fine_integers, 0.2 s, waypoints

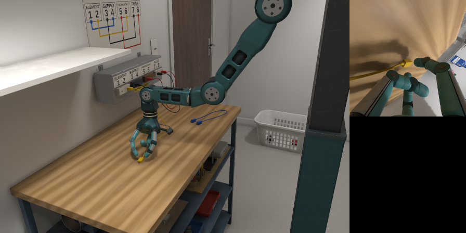R 504 163 26, -10 70 -71, -10 70 71, 35, tips 0 30 106, 21 12 152, -21 12 152. Base. Camera -57 1010 603, 40 -83 -39, -90 -43 -4
50393,16306,2558,1948,-28504,-11759,3495,0,2969,10638,2071,1196,15235,-2053,1186,15237,0,0,0

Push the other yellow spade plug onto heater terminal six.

50417,16206,1246,1920,-28554,-11706,3496,0,2959,10644,2094,1266,15255,-2002,1171,15183,0,0,0
